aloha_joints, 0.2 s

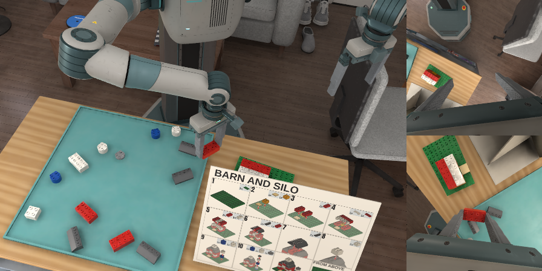R joints 105 28 -109 109 -81 75 56, 559 -99 110, 0 -1 -100, 37 -93 0, 63. L joints 114 55 -93 106 108 -102 61, 549 330 288, 0 0 -100, -15 99 0, 128. Torso joints 616. Base. Camera 1213 -349 1064, -58 20 -79, 26 96 6
[1.991, 0.956, -1.630, 1.852, 1.880, -1.775, 1.072, 1.00, 1.832, 0.482, -1.894, 1.895, -1.412, 1.316, 0.976, 0.49, 0.616, 0.000, 0.000, 0.000]

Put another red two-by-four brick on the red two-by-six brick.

[1.991, 0.957, -1.629, 1.853, 1.880, -1.775, 1.072, 1.00, 1.799, 0.323, -1.840, 1.734, -1.391, 1.344, 0.722, 0.41, 0.616, 0.000, 0.000, 0.000]
